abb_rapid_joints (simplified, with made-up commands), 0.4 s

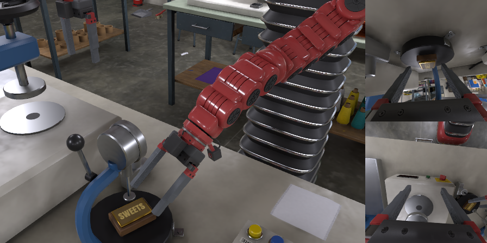R joints 73 32 -36 3 6 -35 -1, 622 -348 1051, 0 0 -100, 0 100 0, 80. L joints 15 11 -20 12 -19 -14 -17, 773 -18 873, 71 -26 -66, 35 94 0, 80. Torso joints 766. Camera 1128 316 1367, -69 -48 -55, -58 82 1
T_ROB_R: MoveAbsJ [73.4,31.9,-35.6,3.2,5.6,-34.9,-0.8], v10, fine, tool0;
T_ROB_R: g_MoveTo 80.0;
T_ROB_L: MoveAbsJ [15.0,11.5,-19.5,12.5,-19.0,-14.4,-16.6], v10, fine, tool0;
T_ROB_L: g_MoveTo 80.0;
Set_torso [766.4];

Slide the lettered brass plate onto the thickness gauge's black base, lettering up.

T_ROB_R: MoveAbsJ [73.2,31.9,-35.5,3.3,5.7,-35.0,-0.8], v10, fine, tool0;
T_ROB_L: MoveAbsJ [9.1,5.8,-25.0,23.6,-25.3,-22.8,-33.2], v200, fine, tool0;
Set_torso [764.0];
